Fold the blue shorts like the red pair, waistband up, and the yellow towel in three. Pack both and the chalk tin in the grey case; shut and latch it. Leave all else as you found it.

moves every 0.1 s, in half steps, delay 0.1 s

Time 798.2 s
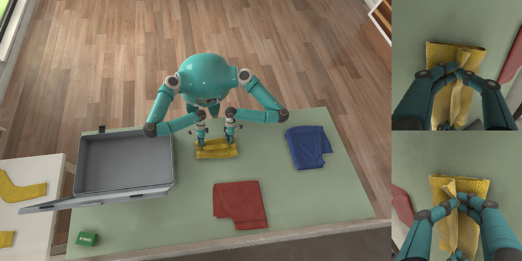C565 R509804361506587452486549586000t500494643i512507645m488507645e437746361 L556805365506587452514452414000t500507642i512493644m488493645e627755389

R500498500507500502500t500492502i500506501m500506501 L501498501508500500500t500497498i500504498m500504498
R500496503508500500500t500490503i500508502m500508502 L500496500508500500500t500504502i500497501m500497501
R500496503508500500500t500487503i500511502m500511502 L500496500507500502500t500511503i500490502m500490501
R500496500508500500500t500492502i500507501m500507501 L499496501507500502500m500491502
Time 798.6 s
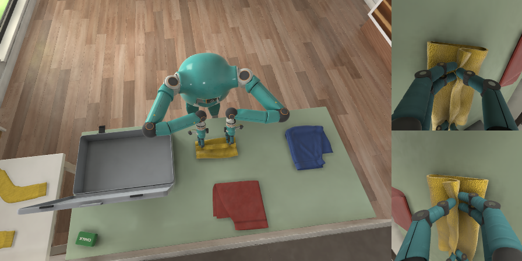C565 R509804361505590457485544589007t500488644i512512646m488512646e436745361 L556804365506590457515456411000t500508642i512492645m488492645e628754389

R500496500508500500500t500494500i500506500m500506500 L500498503508500500500t500513502i500488501m500488501
R500498500508500500500t500497500 L499498501508500500500t500505501i500495500m500495500
R500498500508500500500t500496500i500505500m500505500 L500498500508500500500t500507500i500493500m500493500
R499498501508500500500 L501496501508500500500t500503500i500496500m500496500
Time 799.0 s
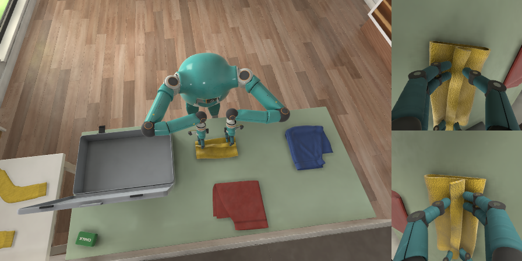C565 R509803361505593462485538591024t500479646i512520647m488520647e436744362 L556803366505592462515462409022t500520645i512481646m488481647e628753389

R500496503508500500500t500494500i500506500m500506500 L501496501507500502500t500507500i500493500m500493500
R501496501507500502500t500497500i500503500m500503500 L500496500508500503500t500504500i500496500m500496500
R500498500507500502500t500494500i500505500m500505500 L500498500508500500500t500506500i500494500m500494500
R500498500507500502500t500497500m500503500 L499498501507500499500
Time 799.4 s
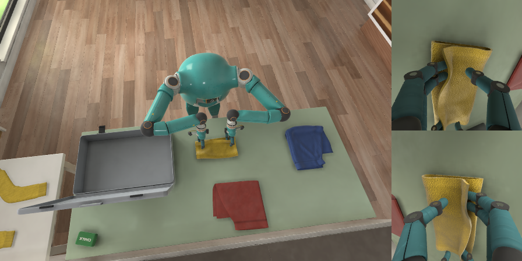C565 R509803362504595468485532593034t500474646i512525647m488525647e435744362 L556803366503595468515468407034t500526645i512475646m488475647e628752390

R499498501506500500500t500496500i500504500m500504500 L499498501506500500500t500504500i500496500m500496500
R500498503504500499500m500503500 L501498501504500502500
R500500500 L501500501
Li500499500m500499500
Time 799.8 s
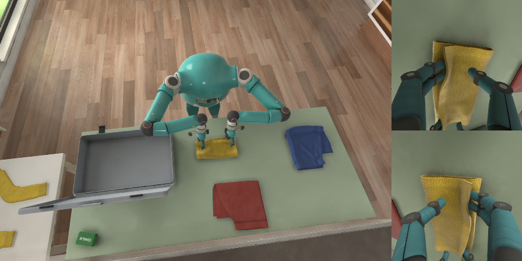C565 R509802362503596472484528595042t500470646i512529647m488529647e434743362 L556802366503596472515472405043t500531645i512471647m488471647e628752390

hold
hold
R499500511503500500500 L500500508503500500500
R497500521504500502500 L499500520506500500500
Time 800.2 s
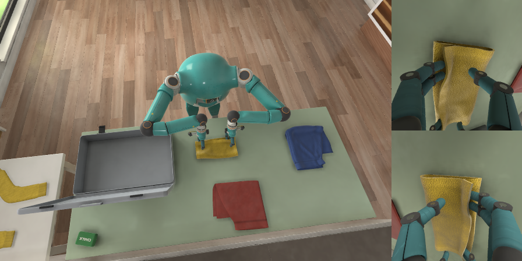C565 R509802362504596473485527595043t500469646i512529647m488530647e434744362 L556802367503596473515472405044t500531645i512470647m488470647e628752390

R497498530508500503500 L497498530508500500500
R497494535513500502500t500498500i500502500m500501500 L494496535511500501500t500501500i500499500m500499500e500490497
R498484534517500501500 L494484532515500502500
R498472528520502501500t500497500i500503500m500502500 L494472527518500502500t500502500i500497500m500497500
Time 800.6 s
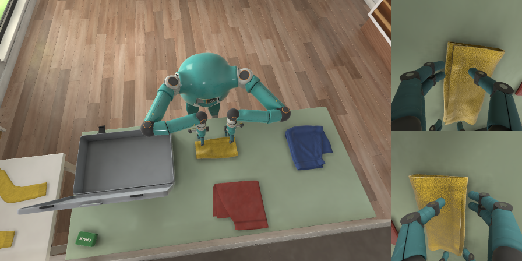C565 R508801369502598480484520597045t500469646i512530647m488530647e435743362 L555802373503598480515479403044t500531645i512470647m488470647e628751389

R501458516517502501500m500502500 L495460515518500502500t500502500i500498500m500498500
R502452506513500502500t500497500i500503500m500503500 L494452508514500501500t500503500i500497500m500497500
R503450500510500502500 L494450502511500501500
R503450497510500502500t500497500i500503500m500504500e503468503 L495450497508500500500t500504500i500497500m500496500
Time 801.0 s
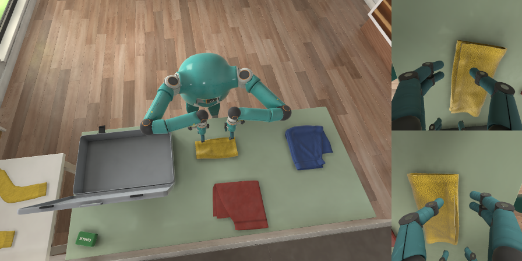C565 R508792372501600491485509598050t500466646i512533647m488532647e435739362 L554792377501600491515491402049t500534645i512467647m488467647e627747389

R505448493508500500500m500503500 L493448493507500502500t500503500i500497500m500497500e493460498
R506448489506500500500t500497500i500503500m500504500 L495450488506500500500t500504500i500496500m500496500e492450500
R505454485504500502500 L495454483506500500500e494460500
R507452481503500500500t500497500i500503500m500503500 L493452480504500502500t500503500i500497500m500497500
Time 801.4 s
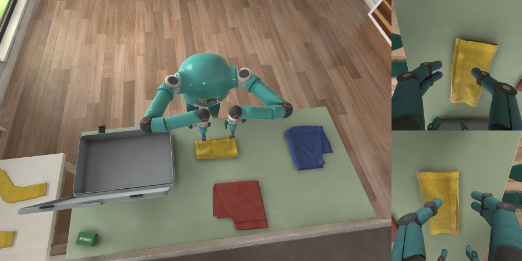C565 R509781371500600497485503599056t500463646i512536647m488536647e436734363 L552781375501600496516496401056t500537645i512464647m488464647e625738388

R507458478504500499500 L494458478503500500500e487470498
R505466479t500498500i500503500m500502500 L496464477503500500500i500498500m500498500e490466501
R505474482503500500500 L496472480503500500500t500501500e493474501
R505480488 L498482486503500500500e490486498
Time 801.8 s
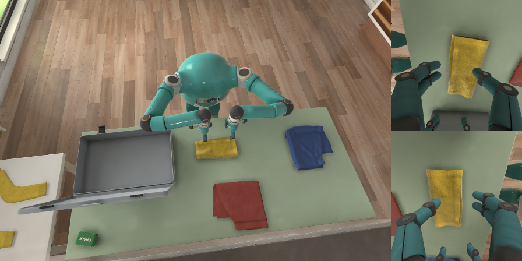C565 R511773366500600499485501599061t500461646i512538647m488538647e438729363 L551773370500600499515499401061t500539645i512462646m488462647e623731388

R503488492 L499490493
hold
L500500500
hold
hold
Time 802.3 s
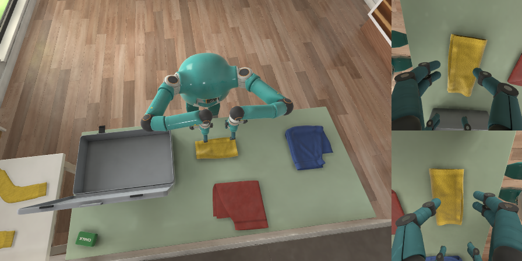C565 R511771365500600500485500599062t500460646i512539647m488539647e439729363 L551771369500600500515500401061t500540645i512461646m488461647e622729388

B500501500
B500503500
B500505500
B500508500
B500510500
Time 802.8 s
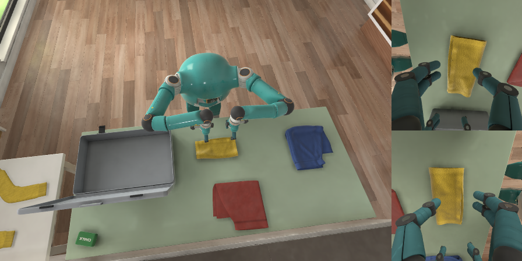C565 R513771365500600500485500599062t500460646i512539647m488539647e440729363 L552771369500600500515500401061t500540645i512461646m488461647e623729388

B500512500
B500514500
B500516500
B500518500
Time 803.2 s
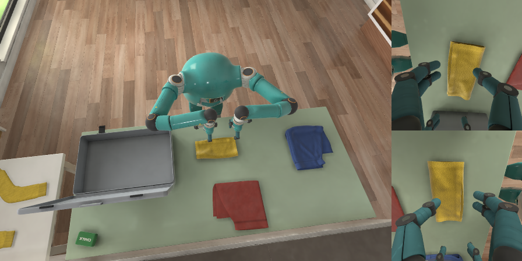C565 R518771366500600500485500599062t500460646i512539647m488539647e445729364 L558771370500600500515500401061t500540645i512461646m488461647e628729388

B500520499
B500522499
B500524500
B500526500
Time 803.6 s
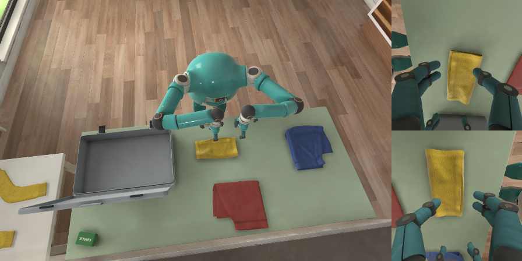C565 R527771367500600500485500599062t500460646i512539647m488539647e453729365 L567771371500600500515500401061t500540645i512461646m488461647e636729389

B500527500
B500528500
B500530500
B500532499
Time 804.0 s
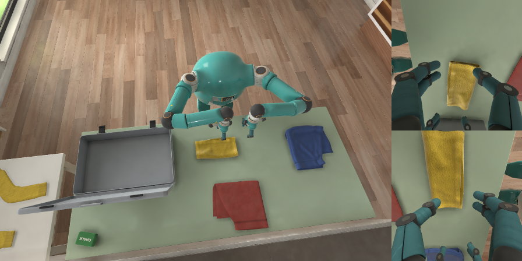C565 R539771368500600500485500599062t500460646i512539647m488539647e465729367 L579771373500600500515500401061t500540645i512461646m488461647e648729391

B500533499
B500534500
B500536500
B501536500
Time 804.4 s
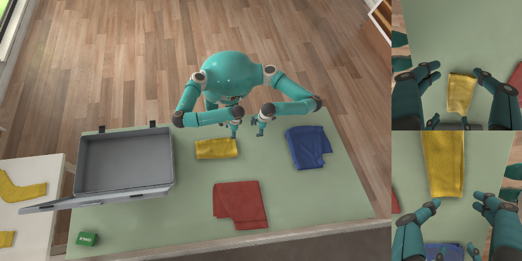C565 R554771370500600500485500599062t500460646i512539647m488539647e479729369 L593771374500600500515500401061t500540645i512461646m488461647e662729393

B501537500
B500538499
B500539499
B500540500
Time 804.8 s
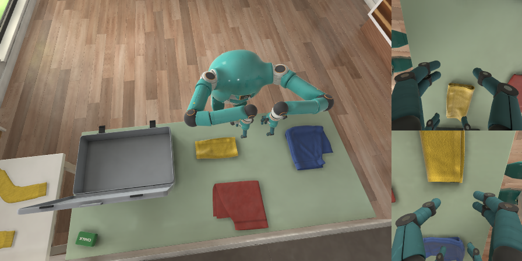C565 R570771372500600500485500599062t500460646i512539647m488539647e495729371 L610771376500600500515500401061t500540645i512461646m488461647e678729394

B500540500
B500540499
B500539499
B500540500
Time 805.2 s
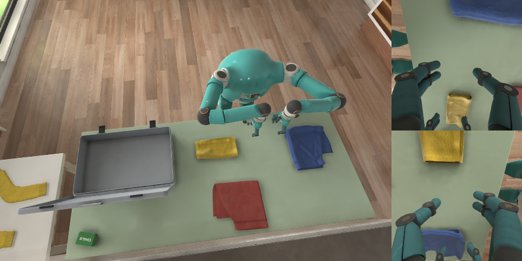C565 R588771374500600500485500599062t500460646i512539647m488539647e513729373 L627771378500600500515500401061t500540645i512461646m488461647e696729396

B500540500
B500540500
B500540499
B500539499
